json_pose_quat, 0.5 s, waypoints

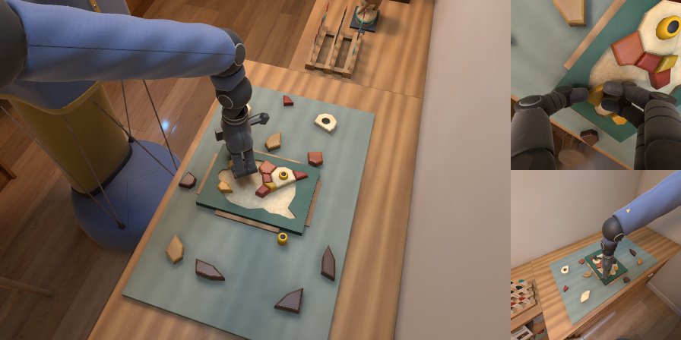R 658 -73 41, -1 0 -100, 76 -65 -1, 20, tips 0 -22 159, 15 20 160, -15 20 160. Base. Camera 980 -578 893, -26 49 -83, 88 47 0
{"arm": {"position": [0.658, -0.073, 0.041], "rotation": [0.002, -0.908, -0.419, 0.003], "gripper": 0.020, "thumb": [0.000, -0.022, 0.159], "index": [0.015, 0.020, 0.160], "middle": [-0.015, 0.020, 0.160]}, "base": [0.000, 0.000, 0.000]}

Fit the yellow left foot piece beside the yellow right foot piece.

{"arm": {"position": [0.656, -0.072, 0.036], "gripper": 0.022, "thumb": [0.000, -0.024, 0.159], "index": [0.015, 0.022, 0.160], "middle": [-0.015, 0.022, 0.160]}}
